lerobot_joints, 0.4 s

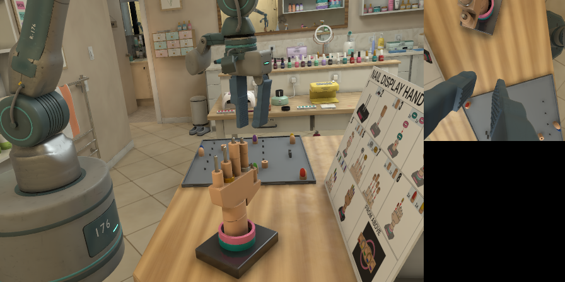R joints -4 19 100 0 61 -60, 545 39 1084, -2 0 -100, -90 44 1, 28. Torso joints 190. Camera 688 -659 1291, -29 90 -33, 96 27 -10
{"j1.pos": -4.5, "j2.pos": 19.5, "j3.pos": 100.4, "j4.pos": -0.2, "j5.pos": 60.8, "j6.pos": -59.5, "grip.pos": 31, "t1.pos": 190.4}

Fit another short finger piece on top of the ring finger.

{"j1.pos": -14.3, "j2.pos": 24.7, "j3.pos": 101.9, "j4.pos": 0.5, "j5.pos": 53.7, "j6.pos": -50.1, "grip.pos": 31, "t1.pos": 190.4}
